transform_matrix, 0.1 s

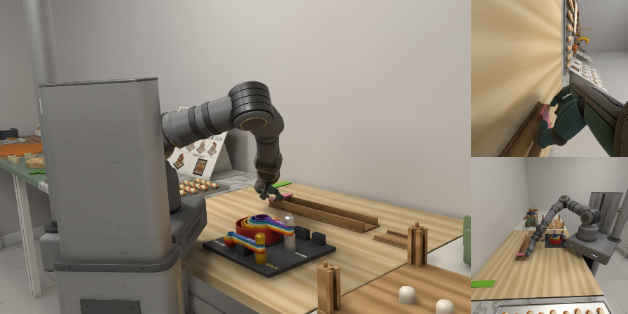R 441 -248 31, 49 -43 -76, 66 75 0, 20, tips 14 17 90, 14 62 91, 5 36 62. Base. Camera -990 -391 444, 97 17 -19, 16 -98 -6
matrix: -0.571 0.659 0.489 0.441 0.498 0.752 -0.431 -0.248 -0.652 -0.002 -0.758 0.031; gripper: 0.020; thumb: 0.014 0.017 0.090; index: 0.014 0.062 0.091; middle: 0.005 0.036 0.062
base: 0.000 0.000 0.000

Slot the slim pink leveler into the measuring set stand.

matrix: -0.587 0.635 0.502 0.443 0.482 0.772 -0.413 -0.249 -0.650 -0.001 -0.760 0.026; index: 0.013 0.062 0.091; middle: 0.005 0.037 0.061
